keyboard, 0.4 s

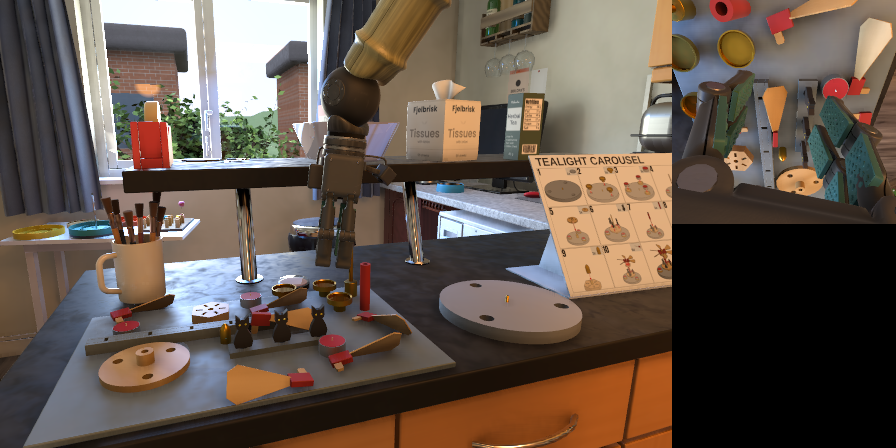R -5 177 632, -11 99 -4, 3 -4 -100, 62. Base. Camera 311, 0 21 98, 100 0 0

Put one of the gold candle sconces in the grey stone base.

> d12 f38 w56 i1 q12 j3
